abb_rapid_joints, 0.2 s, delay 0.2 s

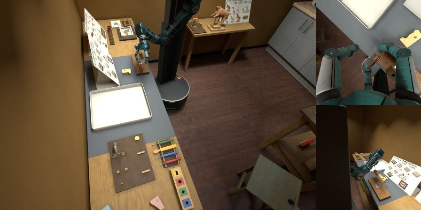R joints 91 39 94 64 -104 122, 215 -496 1005, 34 -16 -93, -94 2 -35, 59, tips 0 -35 152, 34 19 153, -34 20 153. Torso joints 648. Base. Camera 1152 -941 1863, -48 32 -82, 48 87 6
MoveAbsJ [91.2,39.1,94.3,63.5,-104.3,122.3], vmax, fine, tool0;
g_MoveTo 59.2;
Set_thumb [0.0,-35.1,152.3];
Set_index [33.7,19.5,152.9];
Set_middle [-34.3,19.8,152.9];
Set_torso [648.2];
Set_base [0.0,0.0,0.0];

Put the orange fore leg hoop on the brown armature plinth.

MoveAbsJ [97.0,39.8,87.1,68.7,-103.5,129.7], vmax, fine, tool0;
g_MoveTo 44.3;
Set_thumb [0.0,-35.4,152.3];
Set_index [-1.7,-1.0,135.5];
Set_middle [1.7,-1.2,135.4];
